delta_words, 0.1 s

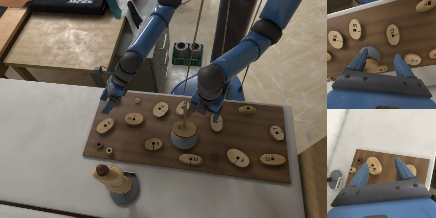R -296 807 471, -60 71 -37, -27 26 93, 73. L 104 755 389, 2 100 3, 86 0 -52, 74. Base. Camera 891, -6 88 48, 100 6 0

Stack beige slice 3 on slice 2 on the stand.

R right 0 L right 29 down 14 near 18 tipnear 4 cw 16 tipright 11 B500500500
